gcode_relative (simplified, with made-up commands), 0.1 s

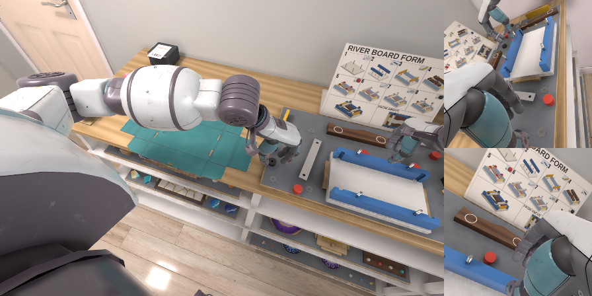R 714 -193 129, 1 0 -100, 99 13 1, 33, tips 22 31 153, 30 85 155, 6 85 155. L 480 100 146, 0 0 -100, -71 70 0, 33, tips 21 -32 153, 30 -85 155, 6 -85 154. Base. Camera 108 40 675, 49 32 -81, 55 -84 0

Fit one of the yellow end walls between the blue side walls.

T1 G91 G1 X2.2 Y-14.0 Z0.9 A0.1 B0.0 C-4.1 S33.7
T2 G91 G1 X0.0 Y0.0 Z0.0 A0.0 B0.0 C0.0 S32.7
